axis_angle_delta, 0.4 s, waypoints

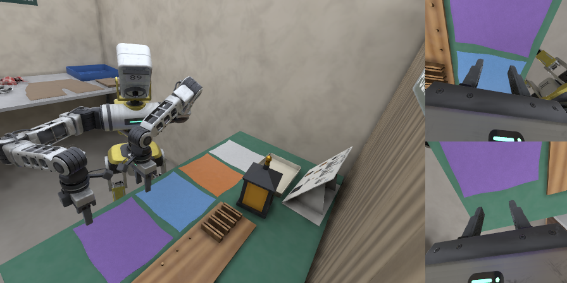R 502 -228 1017, 0 0 -100, 92 39 0, 50. L 419 -35 1018, 0 0 -100, -92 -39 0, 50. Base. Camera 1056 -127 1596, -75 43 -50, 43 89 13

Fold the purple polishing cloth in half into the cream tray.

right position: 0.5 0.8 -16.4; rotation: -0.11 0.16 0.98 1.0
left position: 0.2 0.6 -16.5; rotation: 0.06 0.23 0.97 1.0
base: 0.0 0.0 0.0
